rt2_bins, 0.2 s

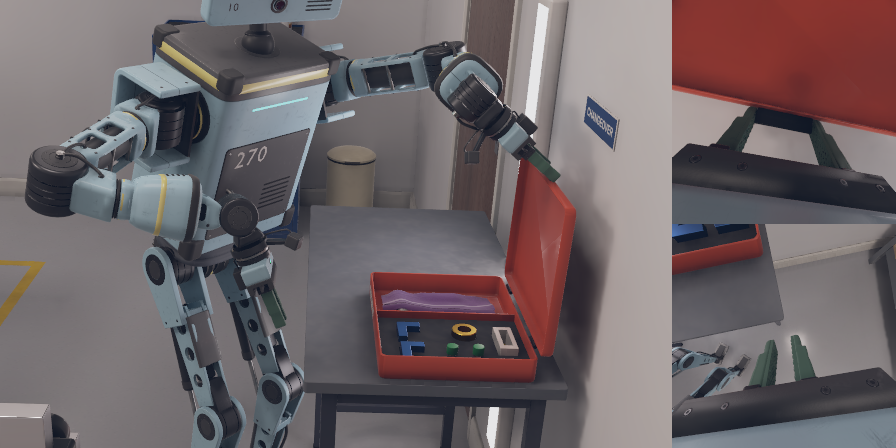R 427 -300 126, 35 19 -92, 65 -75 10, 20. L 686 177 369, 59 50 -64, -65 76 0, 70. Base. Camera 1429 -1383 887, -59 72 -36, 77 64 4

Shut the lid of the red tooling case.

0 128 128 128 128 128 128 210 99 102 127 120 138 128 107 128 128 128
